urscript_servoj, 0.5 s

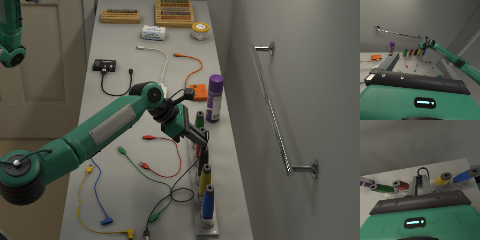R joints 85 17 -75 63 -135 66 -131, 889 -110 156, 73 -1 -68, -1 -100 1, 14. L joints 30 44 26 140 -97 76 23, 453 297 375, 78 -62 -7, -59 -78 21, 110. Torso joints 576. Camera 732 -1240 1103, 7 79 -61, 100 -5 5
servoj([1.4781, 0.2969, -1.3132, 1.0918, -2.3571, 1.1585, -2.2930]) # right
rq_move(223) # right
servoj([0.5307, 0.7680, 0.4515, 2.4495, -1.6974, 1.3343, 0.4031]) # left
rq_move(0) # left
set_torso([0.576])

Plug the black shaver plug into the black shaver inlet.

servoj([1.4627, 0.2883, -1.3201, 1.0694, -2.3519, 1.1445, -2.2987]) # right
rq_move(255) # right
servoj([0.5317, 0.7676, 0.4461, 2.4455, -1.7005, 1.3326, 0.4009]) # left
